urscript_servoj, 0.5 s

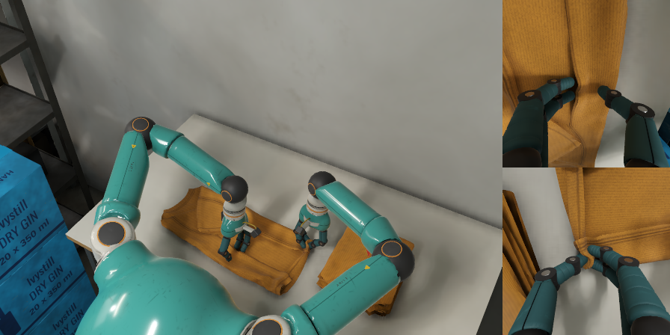R joints 119 51 -83 94 104 -81 -23, 513 -56 28, -9 9 -99, -1 100 9, 0, tips 0 -5 145, 12 10 147, -12 12 145. L joints 125 63 -90 127 -77 76 -92, 371 103 24, -11 0 -99, -99 0 11, 34, tips 0 26 145, 12 -25 147, -12 -25 147. Torso joints 352. Camera -362 -589 1327, 55 46 -70, 60 -80 -5
servoj([2.0838, 0.8916, -1.4536, 1.6369, 1.8093, -1.4070, -0.4070]) # right
rq_move(255) # right
set_thumb([0.000, -0.005, 0.145]) # right
set_index([0.012, 0.010, 0.147]) # right
set_middle([-0.012, 0.012, 0.145]) # right
servoj([2.1784, 1.0994, -1.5741, 2.2230, -1.3456, 1.3201, -1.6022]) # left
rq_move(186) # left
set_thumb([0.000, 0.026, 0.145]) # left
set_index([0.012, -0.025, 0.147]) # left
set_middle([-0.012, -0.025, 0.147]) # left
set_torso([0.352])

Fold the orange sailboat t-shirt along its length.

set_thumb([0.000, 0.022, 0.127]) # right
set_index([0.012, -0.016, 0.134]) # right
set_middle([-0.012, -0.008, 0.136]) # right
servoj([2.1758, 1.0978, -1.5749, 2.2158, -1.3518, 1.3212, -1.6069]) # left
rq_move(207) # left
set_thumb([0.000, 0.021, 0.145]) # left
set_index([0.012, -0.021, 0.147]) # left
set_middle([-0.012, -0.020, 0.147]) # left
